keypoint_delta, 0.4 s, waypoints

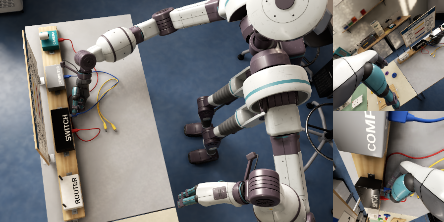R -224 1658 627, -16 8 -98, 15 99 5, 0, tips 22 44 153, 24 72 155, 9 56 79. L 269 1184 176, 0 100 0, 99 0 13, 119, tips 21 14 152, 30 -130 154, 6 -130 154. Base. Camera 1711, 12 92 36, 99 -12 0

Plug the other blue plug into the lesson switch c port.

R498500499499500500499500500t503512496i502486495m500500500 L500500500 B500500500
